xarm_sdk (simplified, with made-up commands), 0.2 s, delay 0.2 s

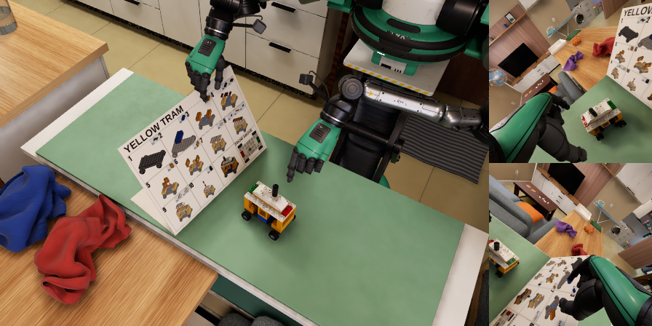R 501 -337 333, 0 0 -100, 100 0 0, 23, tips 15 20 124, 15 73 126, 7 44 74, -10 40 66, -21 39 60. L 526 -54 248, 2 -6 -100, -99 13 -3, 57, tips 14 1 124, 15 -96 126, 7 -44 75, -10 -41 66, -21 -39 59. Base. Camera 1111 146 1017, -53 -33 -78, -53 85 0
right.set_servo_cartesian([500.6, -337.2, 333.5, -180.0, 0.2, 90.0])
right.set_gripper_position(204)
right.move_thumb(15.3, 20.2, 124.1)
right.move_index(15.1, 73.0, 125.8)
right.move_middle(6.7, 43.6, 74.1)
right.move_ring(-10.1, 40.4, 65.9)
right.move_little(-21.3, 39.0, 59.8)
left.set_servo_cartesian([526.4, -54.3, 248.1, -178.5, -3.2, -97.8])
left.set_gripper_position(502)
left.move_thumb(14.4, 1.5, 124.5)
left.move_index(14.9, -96.3, 125.7)
left.move_middle(6.6, -44.0, 74.6)
left.move_ring(-10.2, -40.7, 66.3)
left.move_little(-21.3, -39.5, 59.3)
base.move(0.0, 0.0, 0.0)

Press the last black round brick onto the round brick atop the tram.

right.set_servo_cartesian([500.7, -337.6, 333.4, -180.0, 0.2, 90.0])
right.set_gripper_position(206)
right.move_thumb(15.2, 20.3, 124.1)
right.move_index(15.1, 72.8, 125.8)
right.move_middle(6.7, 43.7, 74.3)
right.move_ring(-10.1, 40.5, 65.5)
right.move_little(-21.6, 39.0, 59.2)
left.set_servo_cartesian([504.1, -29.3, 264.6, -178.9, -3.0, -97.8])
left.set_gripper_position(521)
left.move_thumb(14.6, 2.6, 124.4)
left.move_index(15.0, -97.6, 125.7)
left.move_middle(6.6, -43.5, 74.0)
left.move_ring(-10.3, -40.6, 65.8)
left.move_little(-21.0, -39.5, 59.4)
base.move(0.0, -0.1, 0.0)
